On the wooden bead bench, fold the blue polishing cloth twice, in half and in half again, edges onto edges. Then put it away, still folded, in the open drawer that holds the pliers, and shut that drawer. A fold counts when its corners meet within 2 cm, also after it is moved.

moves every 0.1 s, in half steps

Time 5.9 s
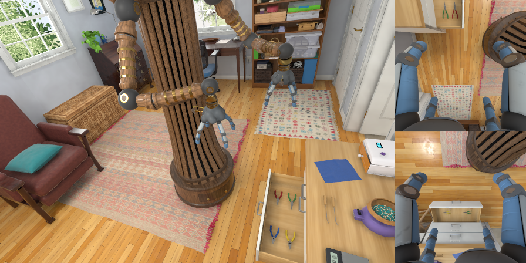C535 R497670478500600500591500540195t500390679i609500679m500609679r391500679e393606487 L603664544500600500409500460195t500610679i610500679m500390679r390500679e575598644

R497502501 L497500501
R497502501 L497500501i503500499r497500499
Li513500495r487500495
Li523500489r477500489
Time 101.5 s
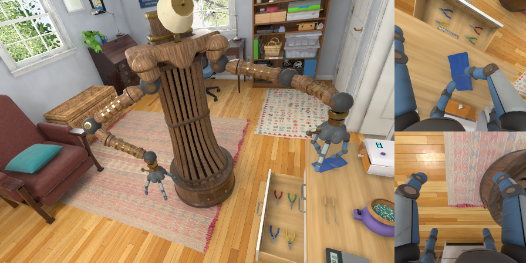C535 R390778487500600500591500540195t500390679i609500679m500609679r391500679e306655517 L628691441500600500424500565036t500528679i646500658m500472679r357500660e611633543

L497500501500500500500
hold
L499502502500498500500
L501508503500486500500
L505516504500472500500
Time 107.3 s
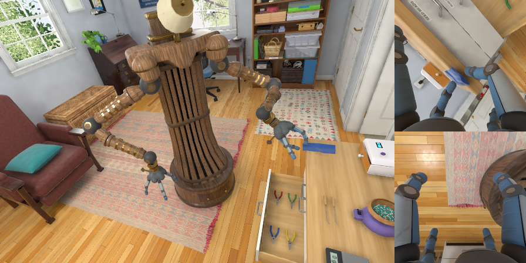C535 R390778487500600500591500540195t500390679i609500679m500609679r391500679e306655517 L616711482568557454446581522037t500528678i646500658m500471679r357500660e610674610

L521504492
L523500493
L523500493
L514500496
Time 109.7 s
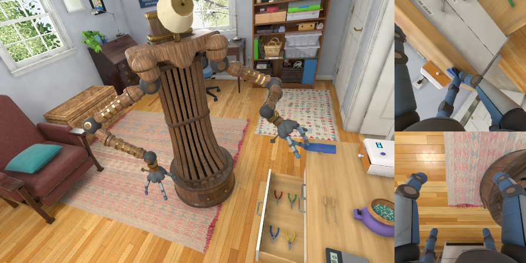C535 R390778487500600500591500540195t500390679i609500679m500609679r391500679e306655517 L620707480564563455441577523000t500508682i646500658m500489684r354500657e611672609

L519466493513502533500t500487492i493500506m501522489r507500506e524462484
L523464493513502533500t500490493m500517492e526456479
L526468489514500536500t500489493i492500506m500517492r508500506
L531472487514500536500t500487493i492500506m500518491r508500506
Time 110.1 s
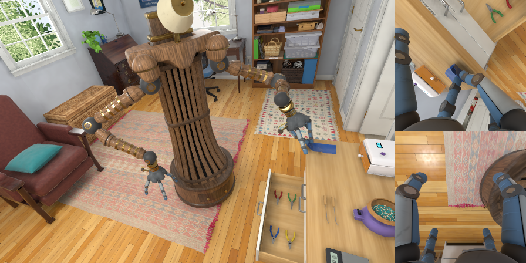C535 R390778487500600500591500540195t500390679i609500679m500609679r391500679e306655517 L625700478544582463423556530000t500511682i638500664m499493683r362500664e616664605

L536476486512502535500t500486492i492500506m501519490r508500506
L538478487513502533500t500485492i492500505m501520490r508500505
L538484487513500533500i492500505r508500505
L538492485513500533500t500488494i492500505m501515493r508500505
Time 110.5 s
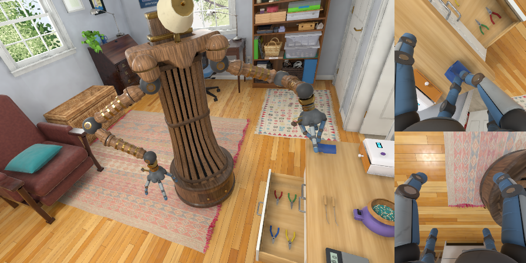C535 R390778487500600500591500540195t500390679i609500679m500609679r391500679e306655517 L633697475521594471411530535000t500511682i628500671m500493682r372500671e619657597

L540498485513502533500i492500505r508500505e512464449
L540500485515502534500i493500504r507500504
L540502485513500533500i496500502r504500502
L539506483513500533500t500488493i497500501m501516492r503500501
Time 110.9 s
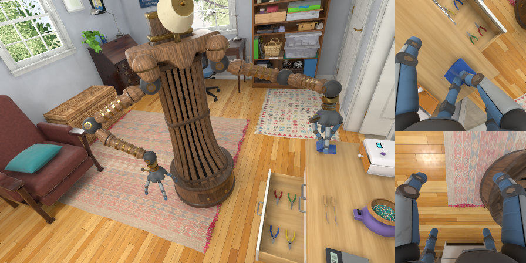C535 R390778487500600500591500540195t500390679i609500679m500609679r391500679e306655517 L642697471494598482407501538000t500510682i620500675m499492683r380500675e621650585

L538510487512500529500i498500501r502500501
L533516487510500522500i498500501r502500501
L533518487507500517500t500488494
L531520489507500517500t500487493m501517491
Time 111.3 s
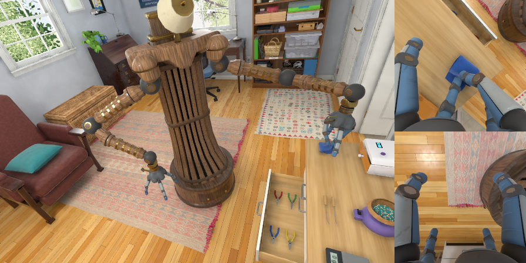C535 R390778487500600500591500540195t500390679i609500679m500609679r391500679e306655517 L649701468475596489409481538000t500511682i618500676m499492683r382500676e619645571

L528520490507498517500t500488494m501515493
L526518489507498517500t500487493i499500500m501517491r501500500
L517514493505500510500t500486492i498500501m501520490r502500501
L504506499t500487493m501518491
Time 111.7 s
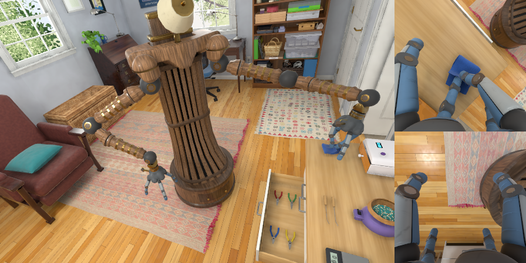C535 R390778487500600500591500540195t500390679i609500679m500609679r391500679e306655517 L653704466464593493412469537000t500510682i617500677m499492683r383500677e615640555

L501500504501500498500t500488494m501515492
L499498504
Li501500499r499500499
Li502500499
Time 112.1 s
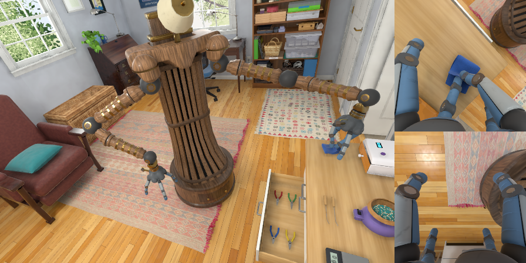C535 R390778487500600500591500540195t500390679i609500679m500609679r391500679e306655517 L654704466465593493412470536000t500511682i617500677m499493682r383500677e615640555

Lr498500499
L493494502499496496500
L486482506497492489500
L481472509495490484500e522508563
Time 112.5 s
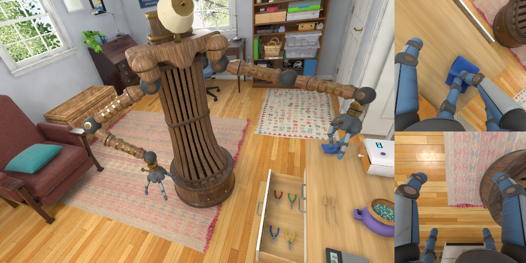C535 R390778487500600500591500540195t500390679i609500679m500609679r391500679e306655517 L653702467469595492410474534000t500511682i618500676m499493682r381500676e617642560

L479470508493490483500t500487493m501515493e519506558
L475474507495492484500t500485492i499500500m501517491r502500501
L472476508495492482500t500484491i498500501m501520490
L470476508495492482500t500487493m501514493
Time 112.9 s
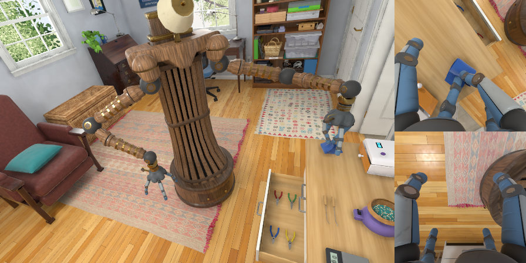C535 R390778487500600500591500540195t500390679i609500679m500609679r391500679e306655517 L647696468486598485404491527000t500511682i617500676m499493683r383500676e621644574

L470474508495492484500
L470476508495492484500i501500499r499500499
L468480509495494482500
L470486509495496484500
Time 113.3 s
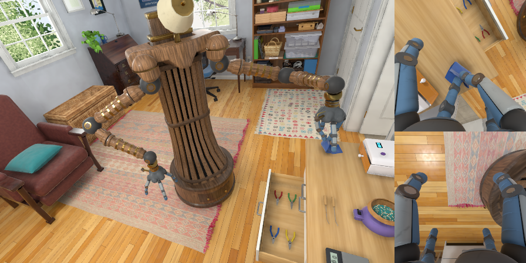C535 R390778487500600500591500540195t500390679i609500679m500609679r391500679e306655517 L641691470501598481403505522000t500510682i617500676m500492683r382500676e622646582

L470490508497496484500
L470492508497496484500i501500500
L468492507496498486500m500517492e503496511
L470494509498498487500m500516492
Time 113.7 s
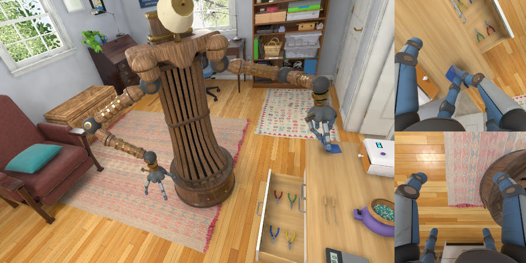C535 R390778487500600500591500540195t500390679i609500679m500609679r391500679e306655517 L636689471513597478403518519000t500510682i619500676m499492683r382500676e622647587

L470494508497498484500
L477496505497498489500
L491498503499500496500
hold
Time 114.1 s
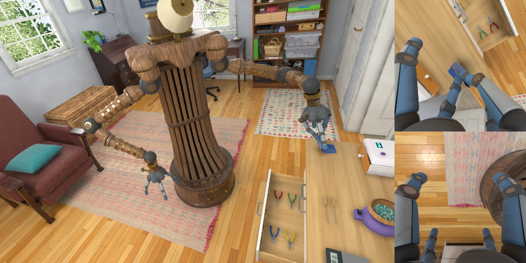C535 R390778487500600500591500540195t500390679i609500679m500609679r391500679e306655517 L632688472520595477405525518000t500511682i619500676m499493682r382500676e622647589

hold
hold
hold
L495496503
L490482505501502503500
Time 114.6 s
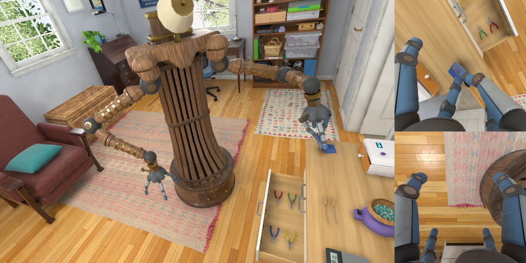C535 R390778487500600500591500540195t500390679i609500679m500609679r391500679e306655517 L632688472520595477405524518000t500511682i619500676m499493682r382500676e622647589

L485468508501506503500
L482462511501508504500
L479462512501508504500e506478500
L477464514501508504500e507476504
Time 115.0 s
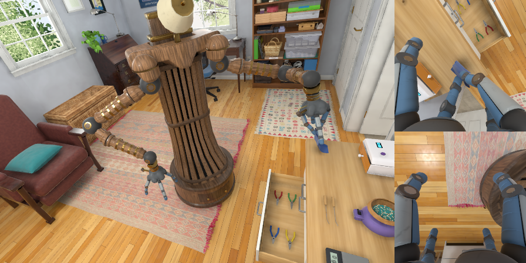C535 R390778487500600500591500540195t500390679i609500679m500609679r391500679e306655517 L629680474516596477405521523000t500511682i619500676m499493682r382500676e623644590

L472468514501508504500
L469472513501508503500
L469476513501506503500
L466480515501506504500
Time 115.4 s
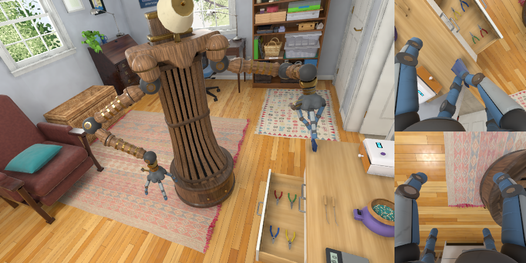C535 R390778487500600500591500540195t500390679i609500679m500609679r391500679e306655517 L622673477512596476406519529000t500511682i619500676m499493682r382500676e624641591

L468486515501506504500
L471500514501506503500
L475512513502504501500
L477522512502504501500
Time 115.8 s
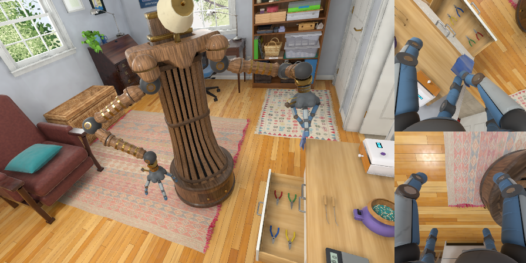C535 R390778487500600500591500540195t500390679i609500679m500609679r391500679e306655517 L616673480510597476407517533000t500511682i619500676m499493682r382500676e624643593

L480524510500504500500e498510508
L487516508
hold
hold
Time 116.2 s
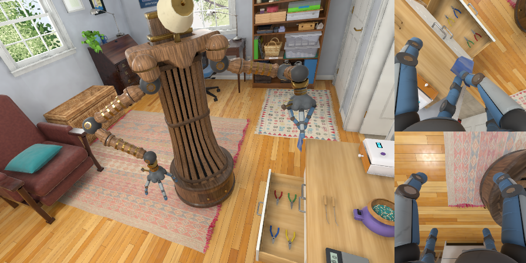C535 R390778487500600500591500540195t500390679i609500679m500609679r391500679e306655517 L613676481509597476408518535000t500511682i619500676m499493682r382500676e623645595

L498500499
hold
hold
L497500501
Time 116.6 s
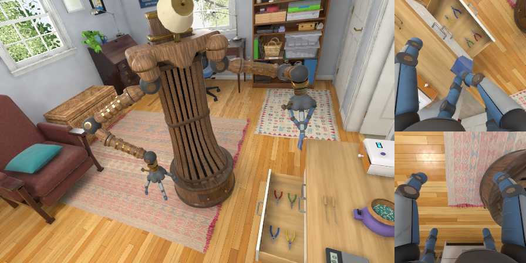C535 R390778487500600500591500540195t500390679i609500679m500609679r391500679e306655517 L613676481509597476408517535000t500511682i619500676m499493682r382500676e623645594

hold
hold
hold
hold
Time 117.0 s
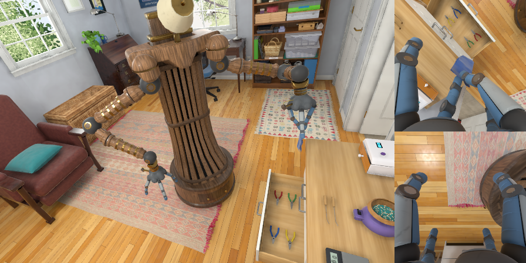C535 R390778487500600500591500540195t500390679i609500679m500609679r391500679e306655517 L613676481509597476408517535000t500511682i619500676m499493682r382500676e623645594

hold
hold
hold
hold
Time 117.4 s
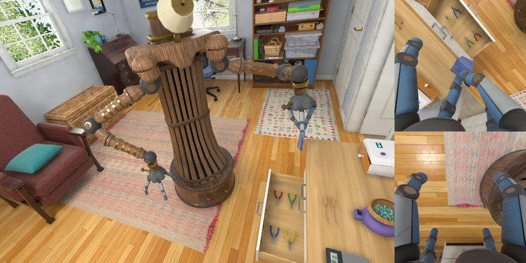C535 R390778487500600500591500540195t500390679i609500679m500609679r391500679e306655517 L613676481509597476408517535000t500511682i619500676m499493682r382500676e623645594

hold
hold
hold
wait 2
L511516497501502503500
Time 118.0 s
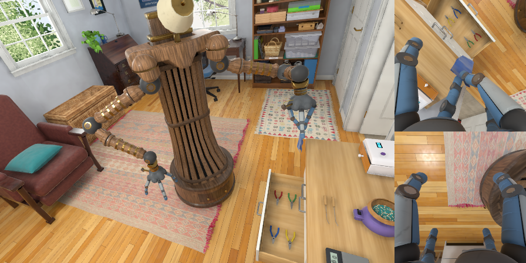C535 R390778487500600500591500540195t500390679i609500679m500609679r391500679e306655517 L614676481509597476408517535000t500511682i619500676m499493682r382500676e623645594

L524530491502502507500
L536528486503502509500
L545518485503500511500
L547512483505500512500
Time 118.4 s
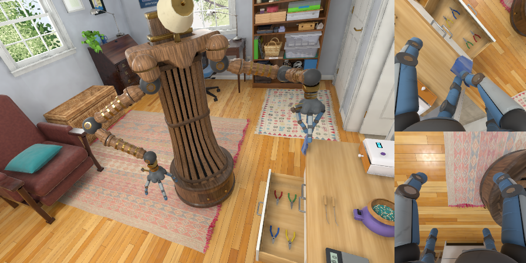C535 R390778487500600500591500540195t500390679i609500679m500609679r391500679e306655517 L622682478500598479407508536000t500511682i619500676m499493682r382500676e623647592

L547512483505500512500e503484471
L548516481504500514500m501516492
L549520484504500514500i499500500m501515493r501500501
L547520483505500510500m500516492
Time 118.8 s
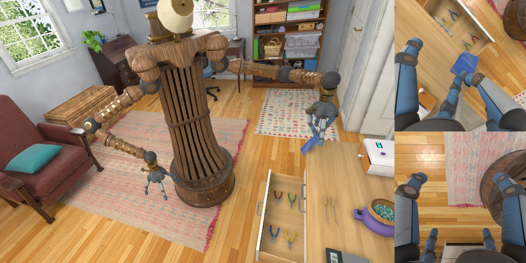C535 R390778487500600500591500540195t500390679i609500679m500609679r391500679e306655517 L633686474489598483407496537000t500511682i618500676m499492683r382500676e623645585

L545520485504498508500t500486492i498500501m500518491
L540522485502498507500t500485491m501520489r501500501
L538524485502500507500t500484491m501522488r501500500
L536524486502500507500t500482490m501524487r502500500
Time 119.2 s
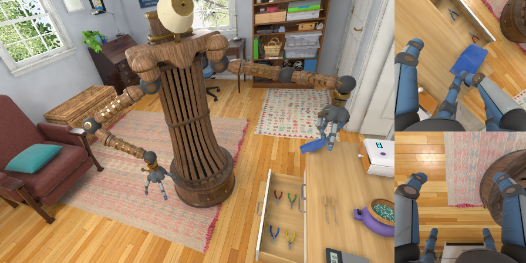C535 R390778487500600500591500540195t500390679i609500679m500609679r391500679e306655517 L643691470482597486407488536000t500510681i617500677m500492683r384500677e622644578

L531524489503500505500t500484491i499500500m500522488
L528524492503500505500t500485492m500520489r501500500
L524520491503500505500t500483491m500522489
L514512496t500484491m501519490
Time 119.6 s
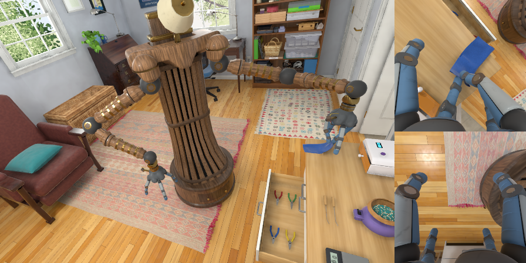C535 R390778487500600500591500540195t500390679i609500679m500609679r391500679e306655517 L649696468477597488408483536000t500511682i615500677m499493683r385500677e620642570

L500504500500500500500t500485492m501517491
Lt500487493i499500501m501516492
L497498501t500488494i501500500m501515493r499500500
L496498501i502500499r498500500e501490496
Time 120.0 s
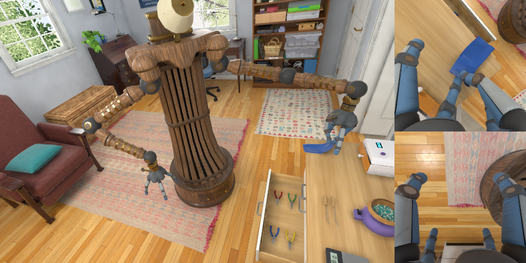C535 R390778487500600500591500540195t500390679i609500679m500609679r391500679e306655517 L649696468477597488408483536000t500511682i616500677m500493683r384500677e620642569

L482490505498498493500r497500499
L467482511495498484500i502500499
L458482514491498476500
L453488515489500474500
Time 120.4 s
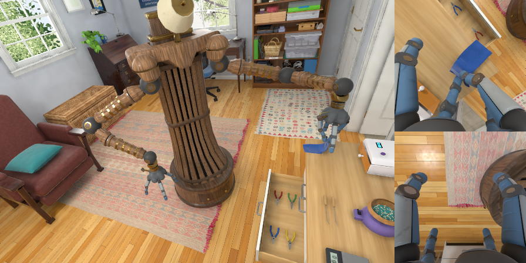C535 R390778487500600500591500540195t500390679i609500679m500609679r391500679e306655517 L642693470491598483406498535000t500511682i618500676m500493683r382500676e622644579

L452494514488500471500
L452500514489500469500e503514551
L453506515489500469500
L456510513489500469500
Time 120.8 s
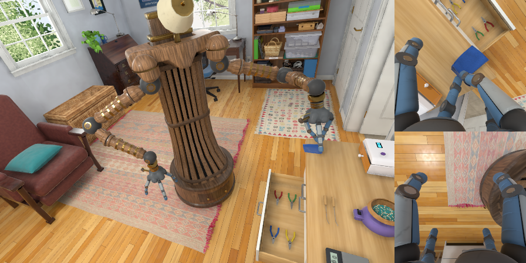C535 R390778487500600500591500540195t500390679i609500679m500609679r391500679e306655517 L633693473515595474409524534000t500511682i618500676m500493683r382500676e622649591

L458516514488502471500
L458520512488502471500
L460524513489500469500
L465526512489500469500
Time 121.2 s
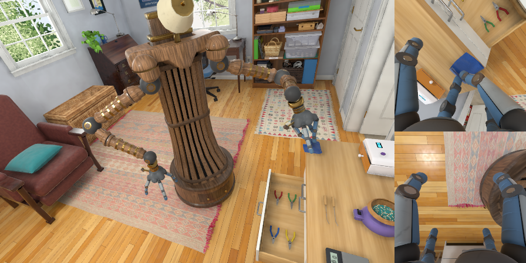C535 R390778487500600500591500540195t500390679i609500679m500609679r391500679e306655517 L625698475537586466418548531000t500511682i618500676m500493683r382500676e620655599

L470528509488500471500e491520516
L475528507489500476500
L479526506492500479500
L483524507494500479500
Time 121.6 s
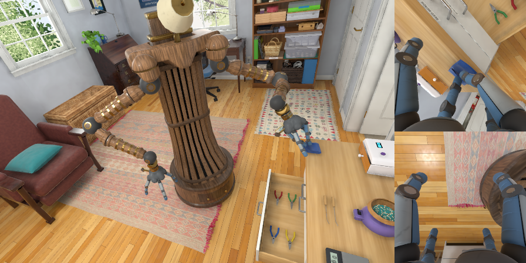C535 R390778487500600500591500540195t500390679i609500679m500609679r391500679e306655517 L621703476552575459428564527000t500511682i618500676m499493683r382500676e618661602

L488514505
L495504503499500497500
hold
hold
hold
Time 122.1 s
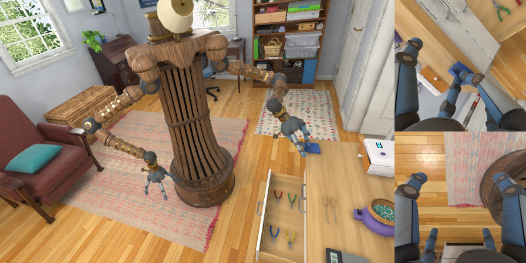C535 R390778487500600500591500540195t500390679i609500679m500609679r391500679e306655517 L620704476554573459430567526000t500511682i618500676m499493683r382500676e617663603

L493502502499500496500
L489502503498500493500
L488502505498500493500
L490502505497500495500
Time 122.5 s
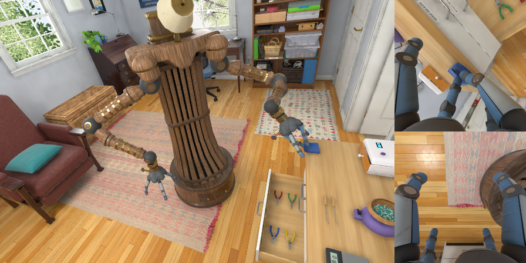C535 R390778487500600500591500540195t500390679i609500679m500609679r391500679e306655517 L618704477558570458433570525000t500511682i618500676m499493683r382500676e616664603

hold
L497502501501500498500
hold
hold
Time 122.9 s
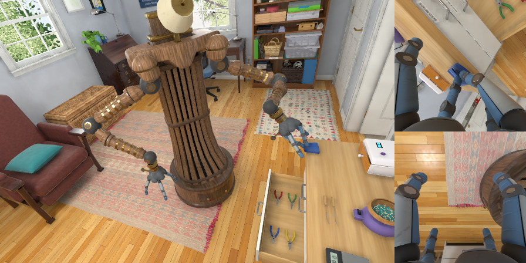C535 R390778487500600500591500540195t500390679i609500679m500609679r391500679e306655517 L618704477558569458434571525000t500511682i618500676m499493683r382500676e616664603

L497498501i501500500r499500500
Lt500492495i508500496m501509495r492500496
L497498501t500501496i519500489m501499497r483500490
L497498501t500509499i523500484m500491496r483500490
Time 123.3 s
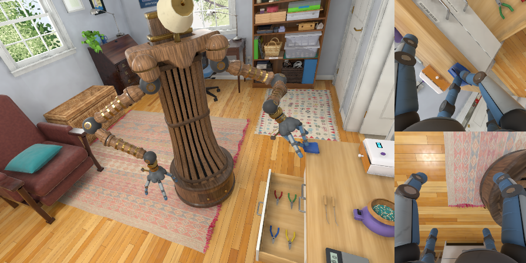C535 R390778487500600500591500540195t500390679i609500679m500609679r391500679e306655517 L618704477558569458434571525000t500512680i631500669m500493682r370500670e616664603

L495498503t500506498i516500489m501487497r484500489
L490500505t500505499i511500491m500486498r487500490
L487500507t500501499m500493500e503498499
L487500507499502502500m500499500e503494499
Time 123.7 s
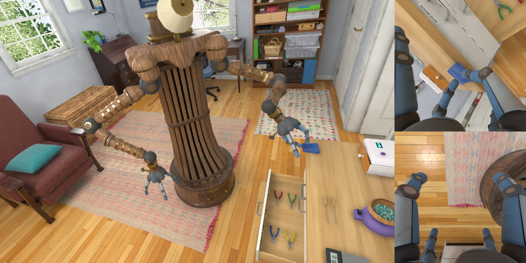C535 R390778487500600500591500540195t500390679i609500679m500609679r391500679e306655517 L616704478558570457434571525018t500518679i644500660m500481678r355500658e616664603

L483500507501502504500i503500497e503496499
L479496508503500505500t500499500
L481488507509496511500
L489482503515494519500
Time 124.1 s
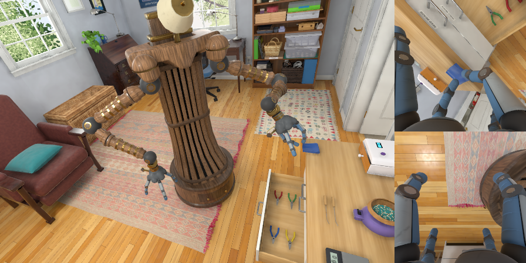C535 R390778487500600500591500540195t500390679i609500679m500609679r391500679e306655517 L612702479553575462429564528016t500518679i643500660m500482678r354500658e617663601

L494476500519492525500
L496474499519492525500e511472451
L498482499512496514500
L499494502505498506500
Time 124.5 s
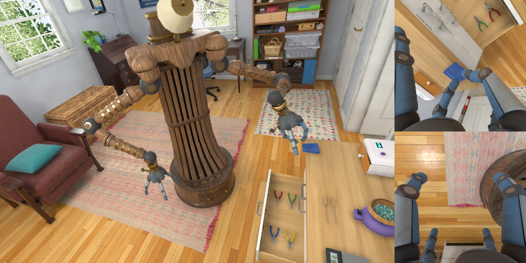C535 R390778487500600500591500540195t500390679i609500679m500609679r391500679e306655516 L611698479543586473419550531016t500518679i643500660m500482678r354500658e618659594

L497500501
hold
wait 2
L500502500
hold
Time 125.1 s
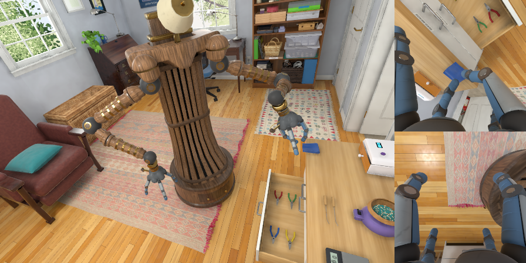C535 R390778487500600500591500540195t500390679i609500679m500609679r391500679e306655517 L611698479543586473419550531016t500518679i643500660m500482678r354500658e618659593

hold
hold
L514498494509500511500t500495500i503500497m500504500
L529496488518498522500
L532496485519496527500t500495500m500504500
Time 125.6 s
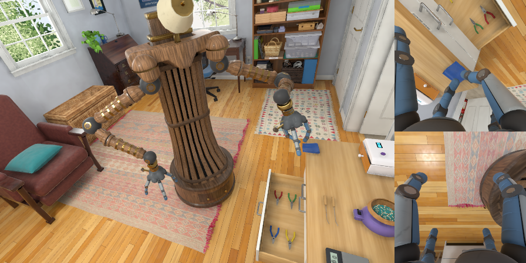C535 R390778487500600500591500540195t500390679i609500679m500609679r391500679e306655517 L614698478535591479415541533010t500514679i643500660m500484679r354500658e619657590

L530496484518496529500t500495500i503500497m500505500e506468456
L532496485519498527500t500495500e512450456
L531498487519498527500t500494500m500505500e513442458
L534506485513498525500m500505500e506462462
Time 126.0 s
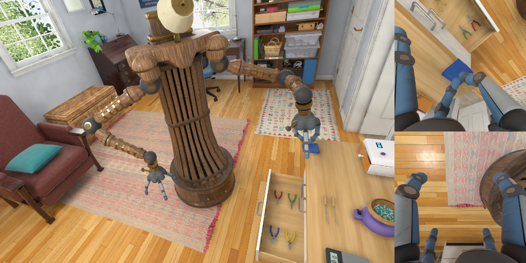C535 R390778487500600500591500540195t500390679i609500679m500609679r391500679e306655517 L620698475518598493409519536000t500509679i642500661m500489679r354500658e621648581

L536514484508500521500t500499500
L531524489505500516500t500495497i503500497m500507496r501500500
L521524492505500512500t500496498i501500499m500505497r503500502
L511524497t500496498i500500499m500505497r505500504
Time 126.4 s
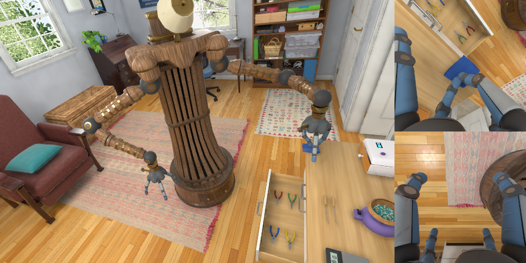C535 R390778487500600500591500540195t500390679i609500679m500609679r391500679e306655517 L627702472500600500407500536000t500507679i641500662m500491679r356500659e620647575

L502524501t500496498i499500501m500506497r506500505
L497524501i499500500r506500505
L497522501t500493496i501500499m500509495r506500505
Lt500488494i499500501m500515491r508500505
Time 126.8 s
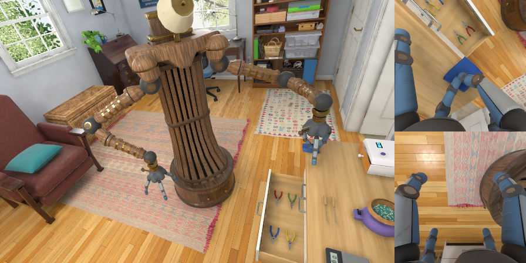C535 R390778487500600500591500540195t500390679i609500679m500609679r391500679e306655517 L627707472500600500407500536000t500506679i638500664m500492679r363500665e619650575

L497508501t500486492i492500506m500519488r508500505
Li492500506r508500505
Li493500505r508500505
L495508503i494500504r508500505
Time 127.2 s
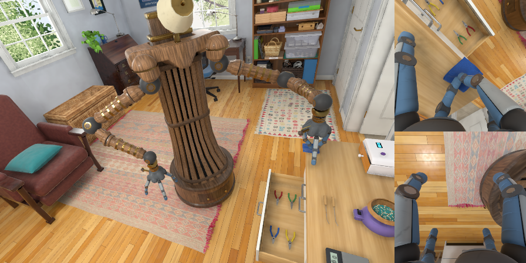C535 R390778487500600500591500540195t500390679i609500679m500609679r391500679e306655517 L627707472501600500407500536000t500505679i632500669m500491679r373500671e619650575

L490508505r509500505
L486508506i496500502r508500504
L486508506r506500503
L490508505i497500502r504500502e501498498
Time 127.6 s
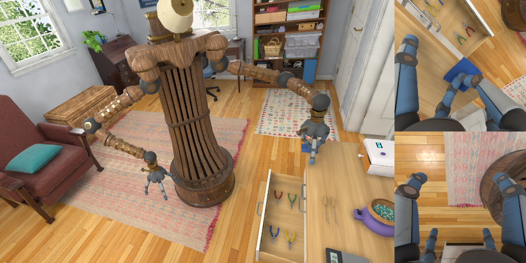C535 R390778487500600500591500540195t500390679i609500679m500609679r391500679e306655517 L625707472501600500407501536000t500505679i626500672m500491679r382500676e619651576

Li495500502e503492499
Li496500502
hold
L497504503i498500501m500519488
